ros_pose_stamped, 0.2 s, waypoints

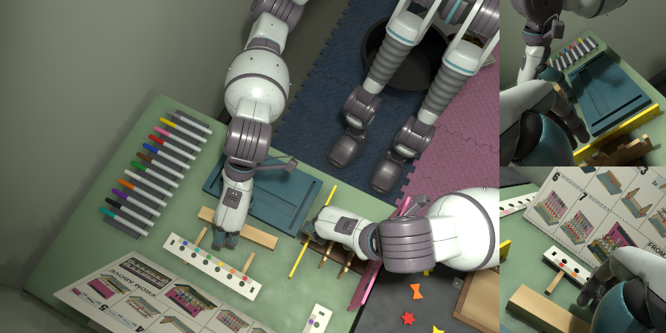R 712 -150 57, 0 0 -100, 98 18 0, 44, tips 21 26 153, 30 90 154, 6 91 154. L 634 57 138, -1 9 -100, -11 99 9, 33, tips 22 -31 153, 30 -85 155, 6 -85 154. Camera 927 47 1147, -30 -22 -93, -57 82 -1
right_pose: {position: {x: 0.7121, y: -0.1502, z: 0.0568}, orientation: {x: 0.639, y: 0.769, z: 0.001, w: 0.001}}
right_gripper: {position: 0.0441}
right_thumb: {thumb_x: 0.0215, thumb_y: 0.0258, thumb_z: 0.1532}
right_index: {index_x: 0.0297, index_y: 0.0899, index_z: 0.1545}
right_middle: {middle_x: 0.0059, middle_y: 0.0907, middle_z: 0.1543}
left_pose: {position: {x: 0.6337, y: 0.0574, z: 0.1384}, orientation: {x: 0.057, y: -0.997, z: -0.046, w: 0.002}}
left_gripper: {position: 0.0334}
left_thumb: {thumb_x: 0.0216, thumb_y: -0.0312, thumb_z: 0.1533}
left_index: {index_x: 0.0297, index_y: -0.0849, index_z: 0.1547}
left_middle: {middle_x: 0.0060, middle_y: -0.0852, middle_z: 0.1545}

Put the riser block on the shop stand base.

right_pose: {position: {x: 0.7121, y: -0.1500, z: 0.0570}, orientation: {x: 0.639, y: 0.769, z: 0.001, w: 0.001}}
right_gripper: {position: 0.0444}
right_thumb: {thumb_x: 0.0216, thumb_y: 0.0254, thumb_z: 0.1533}
right_index: {index_x: 0.0296, index_y: 0.0906, index_z: 0.1550}
right_middle: {middle_x: 0.0060, middle_y: 0.0908, middle_z: 0.1543}
left_pose: {position: {x: 0.6329, y: 0.0570, z: 0.1254}, orientation: {x: 0.053, y: -0.998, z: -0.042, w: 0.001}}
left_gripper: {position: 0.0335}
left_thumb: {thumb_x: 0.0217, thumb_y: -0.0309, thumb_z: 0.1533}
left_index: {index_x: 0.0297, index_y: -0.0850, index_z: 0.1540}
left_middle: {middle_x: 0.0060, middle_y: -0.0846, middle_z: 0.1545}
